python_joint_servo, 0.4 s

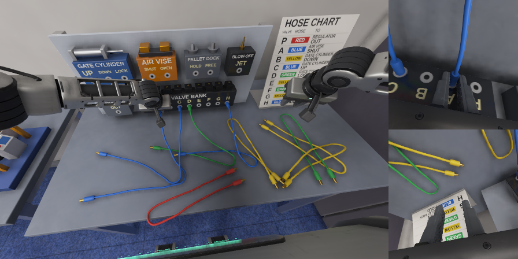R joints 111 79 -121 120 59 -65 69, 450 -379 178, 47 -17 -87, 34 94 0, 30. L joints 83 19 -111 78 53 -54 79, 590 84 63, 53 0 -85, 0 100 0, 13. Torso joints 467. Base. Head -7 52. Camera 116 -9 513, 61 -8 -79, -12 -99 0
right.servo_j([1.931, 1.376, -2.117, 2.095, 1.035, -1.142, 1.206])
right.gripper.move(0.030)
left.servo_j([1.452, 0.338, -1.941, 1.369, 0.933, -0.945, 1.377])
left.gripper.move(0.013)
torso.move(0.467)
base.move(0.000, 0.000, 0.000)
head.move(-0.122, 0.907)

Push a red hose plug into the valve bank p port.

left.servo_j([1.453, 0.339, -1.941, 1.377, 0.929, -0.950, 1.384])
left.gripper.move(0.030)
head.move(-0.123, 0.904)
